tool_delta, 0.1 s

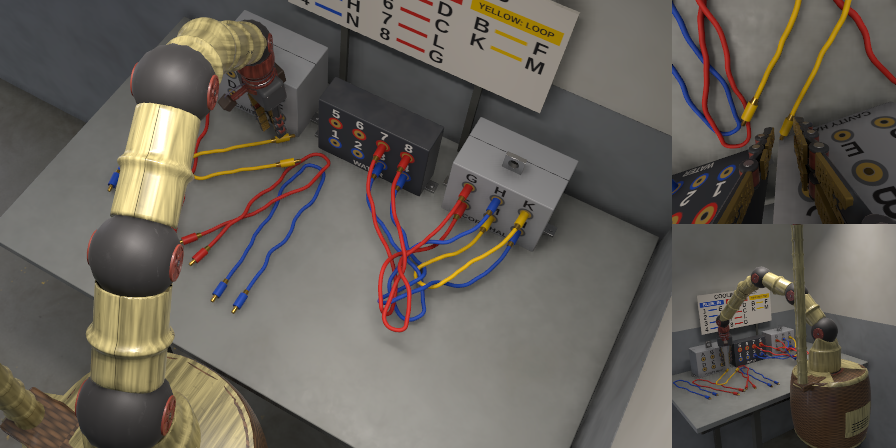R -98 1369 1019, 12 99 9, -65 1 76, 26. Base. Camera 1450, 2 87 50, 100 -2 0

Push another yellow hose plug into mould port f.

R503498515499499500500 B500500500
